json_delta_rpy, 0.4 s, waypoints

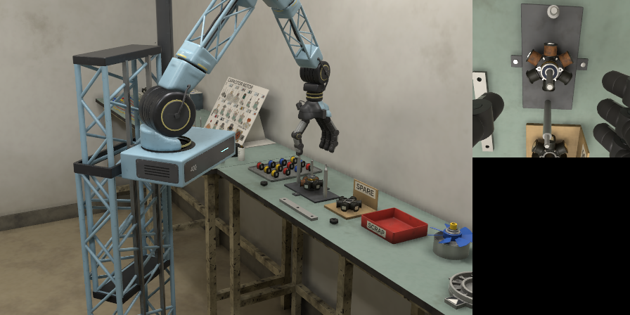R 339 553 176, 1 1 -100, 62 79 1, 95, tips 0 -60 176, 30 58 178, 0 58 178, -30 58 178. Base. Camera 969 -1486 793, -40 87 -30, 91 42 -1

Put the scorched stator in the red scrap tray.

{"arm": {"position": {"x": -11.9, "y": 7.0, "z": -0.3}, "rotation": {"roll": 0.2, "pitch": 0.3, "yaw": 0.0}, "grip": 0.63, "thumb": {"thumb_x": 0.0, "thumb_y": -0.1, "thumb_z": -0.1}, "index": {"index_x": 0.0, "index_y": 0.8, "index_z": -0.1}, "middle": {"middle_x": 0.0, "middle_y": 0.2, "middle_z": 0.1}, "ring": {"ring_x": 0.0, "ring_y": 0.7, "ring_z": 0.0}}, "base": {"forward": -0.1, "left": 0.0, "turn_left": 0.0}}
